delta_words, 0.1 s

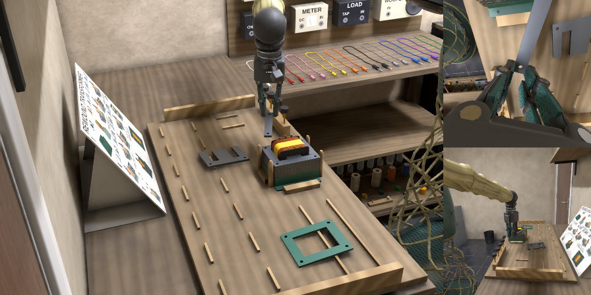R 102 596 1224, 0 100 5, -99 0 12, 19. Camera 728, -3 51 86, 100 5 0

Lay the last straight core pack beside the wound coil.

R right 24 up 6 near 28 tipnear 1 cw 17 close 10
